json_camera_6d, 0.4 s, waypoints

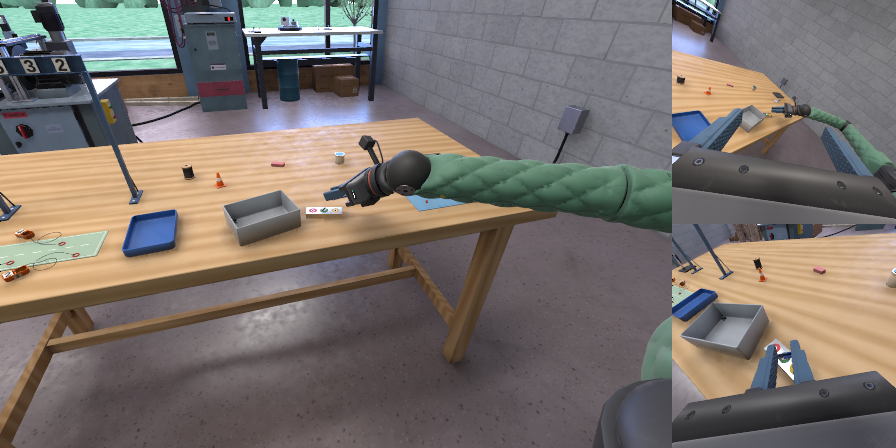R -8 -73 772, -72 12 68, 56 -48 68, 19. L -402 -79 322, 66 -33 67, 72 6 -69, 110. Camera 448, 0 -82 -57
{"right": {"position": [-0.008, -0.073, 0.772], "rotation": [-0.409, -0.870, -0.276, 0.562, -0.478, 0.675], "gripper": 0.019}, "left": {"position": [-0.402, -0.079, 0.322], "rotation": [-0.189, -0.941, -0.282, 0.724, 0.061, -0.687], "gripper": 0.110}}

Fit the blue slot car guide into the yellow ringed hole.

{"right": {"position": [0.001, -0.056, 0.786], "rotation": [-0.304, -0.908, -0.289, 0.668, -0.420, 0.615], "gripper": 0.014}, "left": {"position": [-0.402, -0.079, 0.322], "rotation": [-0.189, -0.940, -0.283, 0.724, 0.061, -0.687], "gripper": 0.110}}
